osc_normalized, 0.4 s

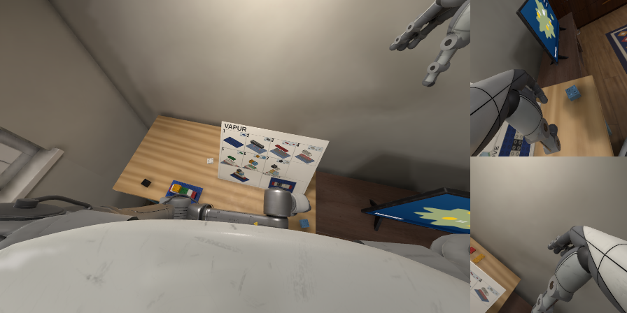R 510 -321 574, -1 -1 -100, 100 0 -1, 104, tips 9 -10 133, 25 112 135, 7 113 135, -11 113 131. L 286 -211 90, 0 1 -100, -31 95 1, 27, tips 15 -20 122, 17 -81 123, 6 -47 80, -11 -43 71. Base. Head 6 60. Camera 150 4 765, 48 5 -88, 10 -100 0

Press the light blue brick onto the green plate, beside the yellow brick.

[0.000, -0.002, -0.001, 0.000, 0.000, 0.000, -1.00, 0.000, 0.000, 0.000, 0.000, 0.000, 0.000, 0.000, 0.000, 0.000, 0.000, 0.000, 0.000, -0.177, -0.405, -0.148, -0.001, -0.002, -0.165, 0.47, 0.000, 0.000, 0.000, 0.000, 0.000, 0.000, 0.000, 0.000, 0.000, 0.000, 0.000, 0.000, 0.000, 0.000, 0.000, 0.000, 0.000]
